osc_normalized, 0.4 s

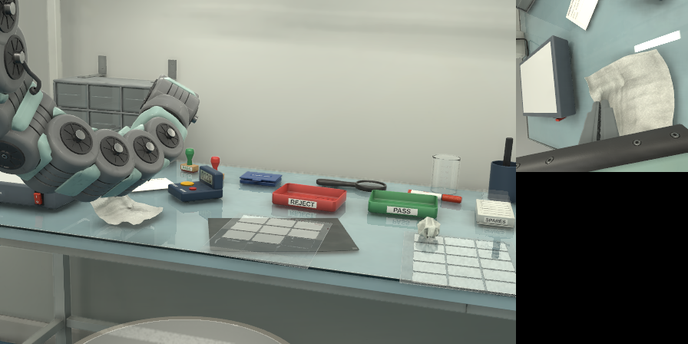R 709 102 64, 28 58 -77, 9 -81 -58, 2. Base. Camera -600 -584 455, 94 26 -23, 27 -96 4

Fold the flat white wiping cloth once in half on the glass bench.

[0.026, -0.244, -0.015, 0.385, 0.037, -0.007, 1.00, 0.000, 0.000, 0.000]
